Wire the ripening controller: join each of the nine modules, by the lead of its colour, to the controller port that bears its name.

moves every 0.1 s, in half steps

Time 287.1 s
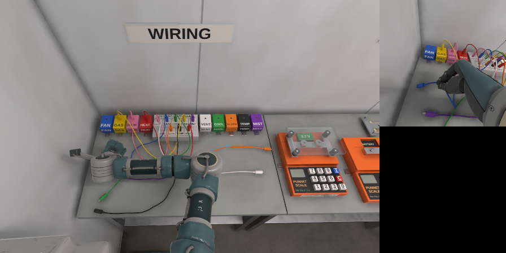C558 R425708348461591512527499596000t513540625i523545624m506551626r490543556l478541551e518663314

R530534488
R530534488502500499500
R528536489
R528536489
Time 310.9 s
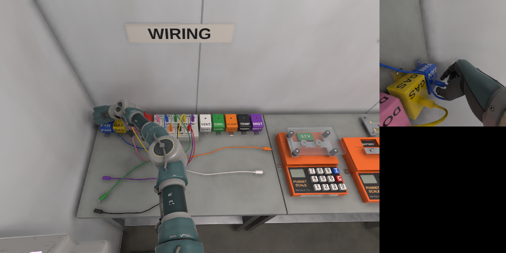C558 R408712400472573563408499461011t515528624i515565626m506543574r490541565l478540559e490650319

Rl500499501
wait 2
R500498496
hold
Rl501500500
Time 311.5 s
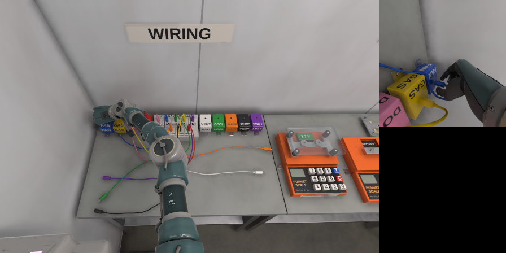C558 R409712399472573563408499461011t515528624i515565625m506543574r490541566l478539560e490650319

hold
R500498496
hold
Rt500505500i501495500
R501500497
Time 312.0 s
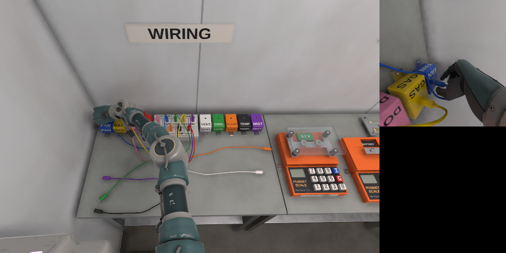C558 R409712399472573563408499461009t515529624i515564625m506543574r490541566l479539560e490650319

Rt500505500i500495500
Rt500505500i500495500
Rt500506498i500494498
Rt502518494i503482493m500500498r500500498l500500498
